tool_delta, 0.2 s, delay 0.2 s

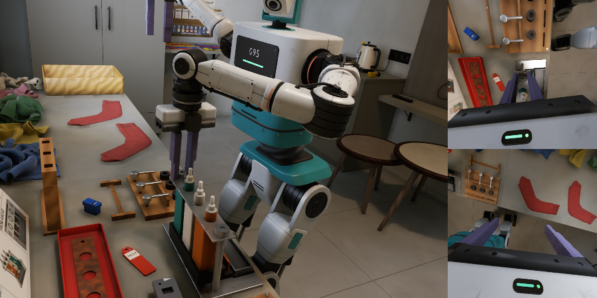R -197 168 1264, 0 100 0, -54 0 84, 128. L -58 418 799, -1 100 0, 86 1 51, 25. Base. Camera 1362, 4 40 92, 99 -10 0

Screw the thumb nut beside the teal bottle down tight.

R500500500 L500500500500500572475 B500500500
